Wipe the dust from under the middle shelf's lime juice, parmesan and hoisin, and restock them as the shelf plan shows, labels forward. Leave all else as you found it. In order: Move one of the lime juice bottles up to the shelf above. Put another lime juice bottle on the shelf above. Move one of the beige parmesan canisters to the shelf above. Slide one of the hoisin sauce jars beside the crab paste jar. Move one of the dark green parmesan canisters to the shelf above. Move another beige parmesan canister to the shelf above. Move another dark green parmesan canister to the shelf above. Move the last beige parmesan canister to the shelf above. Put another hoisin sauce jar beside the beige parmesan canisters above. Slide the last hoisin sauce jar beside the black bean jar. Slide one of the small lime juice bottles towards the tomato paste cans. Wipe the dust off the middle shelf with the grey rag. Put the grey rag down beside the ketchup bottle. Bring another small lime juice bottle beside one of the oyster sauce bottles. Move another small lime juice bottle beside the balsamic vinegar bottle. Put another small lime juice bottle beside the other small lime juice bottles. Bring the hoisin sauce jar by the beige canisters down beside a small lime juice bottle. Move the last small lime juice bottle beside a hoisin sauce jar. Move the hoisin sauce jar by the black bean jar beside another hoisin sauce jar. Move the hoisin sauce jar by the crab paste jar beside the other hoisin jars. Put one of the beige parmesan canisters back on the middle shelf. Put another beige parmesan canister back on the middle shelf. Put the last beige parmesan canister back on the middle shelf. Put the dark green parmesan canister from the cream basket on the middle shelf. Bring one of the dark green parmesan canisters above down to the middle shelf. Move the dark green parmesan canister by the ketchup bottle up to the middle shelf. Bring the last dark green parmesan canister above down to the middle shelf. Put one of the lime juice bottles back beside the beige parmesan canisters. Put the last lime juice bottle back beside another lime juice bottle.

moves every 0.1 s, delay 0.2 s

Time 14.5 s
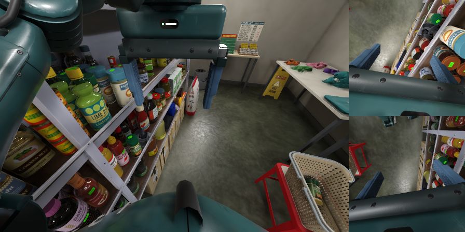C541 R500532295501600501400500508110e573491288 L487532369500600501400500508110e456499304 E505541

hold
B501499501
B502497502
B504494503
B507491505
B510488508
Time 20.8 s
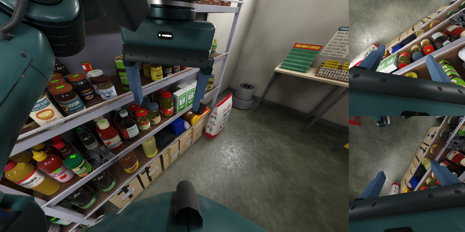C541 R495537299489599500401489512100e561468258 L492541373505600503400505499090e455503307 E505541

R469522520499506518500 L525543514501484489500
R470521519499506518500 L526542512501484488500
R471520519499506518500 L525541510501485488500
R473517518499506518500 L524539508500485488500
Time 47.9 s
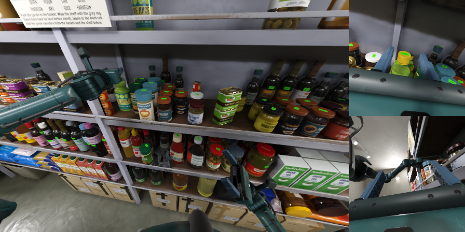C535 R542588306437426523534500594100e590614221 L432533389493500600600500507056e380548286 E510535

L497512518e505504507
L495512517499499500500
L497506510
L499502503500500500500
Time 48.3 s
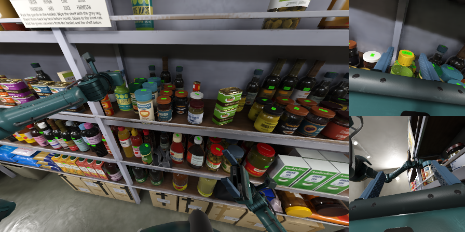C535 R542588306437426523534500594100e590614221 L431538395491500600600500509056e382548289 E510535

hold
hold
L500500500500500500460
L500500500500500500460
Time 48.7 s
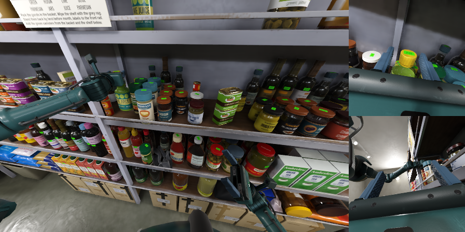C535 R542588306437426523534500594100e590614221 L430538396491500600600500509056e382549289 E510535

L500499499500500500460
L500500499500500500460
hold
hold
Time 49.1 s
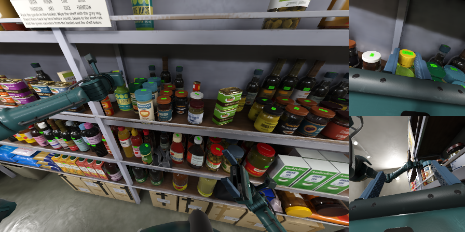C535 R542588306437426523534500594100e589614221 L430538396491500600600500509032e382549289 E510535

L499499500
L500493501
L500485500
L500478499
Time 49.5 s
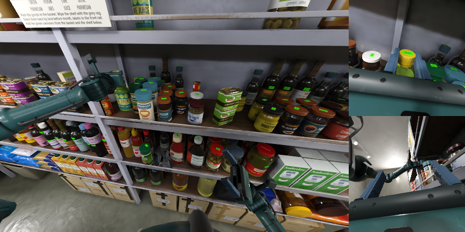C535 R542588306437426523534500594100e590614221 L430538396491501600600500509031e382548289 E510535

L500478499
L500486499
L501495500
hold
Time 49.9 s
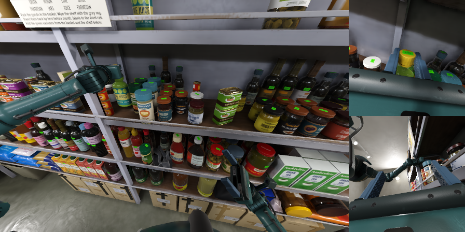C535 R542588306437426523534500594100e590614221 L430531396491501600600500509031e383546290 E510535

hold
hold
hold
L500498499
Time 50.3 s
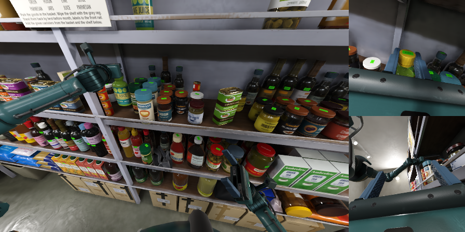C535 R542588306437426523534500594100e590614221 L430531396491501600600500509031e383546290 E510535

hold
L500498498501500500500
hold
hold
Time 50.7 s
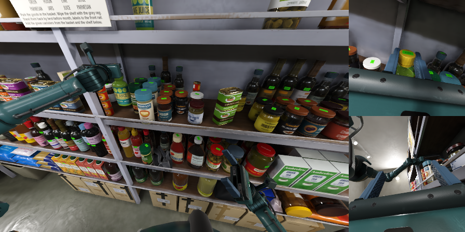C535 R542588306437426523534500594100e590614221 L430530396491500600600500509031e383546290 E510535

hold
L500498492
L500497483500501500500
L501495475
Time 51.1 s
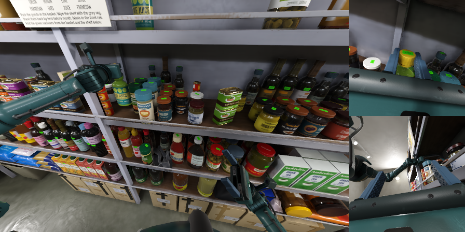C535 R542588306437426523534500594100e590614221 L430530394491500600600500509031e382546289 E510535

L502492470501501500500
L503488467501502500500
L505484466500502500500
L509478463500502500500
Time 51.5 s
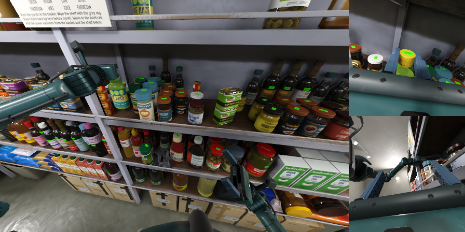C535 R542588306437426523534500594100e590614221 L431528382494500600600500506031e377545282 E510535

L512473460500503500500
L513469461501503500500
L513468464501502500500
L512468469501502501500
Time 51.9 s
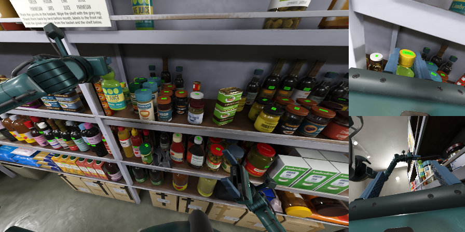C535 R542588306437426523534500594100e590614221 L436517365498501600600499502031e375542277 E510535

L512469475
L512470479500502500500
L511471482
L510472484501501500500e508486512
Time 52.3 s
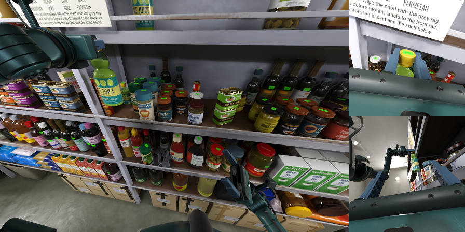C535 R542588306437426523534500594100e590614221 L441504353500501600600500500031e377538280 E510535

L510472486501501500500
L511471488501501500500
L512470489501501500500
L512468490501501500500
